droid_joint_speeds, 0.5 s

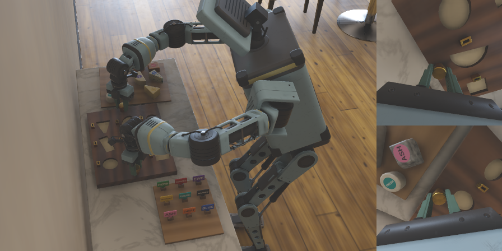R joints 112 13 -96 56 -88 83 166, 632 -112 48, 0 0 -100, -84 55 0, 31. L joints -59 141 70 84 97 -75 -166, 569 258 49, 0 1 -100, -48 -87 0, 31. Torso joints 428. Base. Camera 478 1524 1441, -6 -73 -68, -100 7 1

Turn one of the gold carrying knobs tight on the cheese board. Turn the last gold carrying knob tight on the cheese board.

[0.00, 0.00, 0.00, -0.01, 0.00, 0.00, 0.01, 0.62, 0.00, 0.00, 0.00, 0.00, 0.00, 0.00, -0.01, 0.62, 0.000, 0.000, 0.000, 0.000]
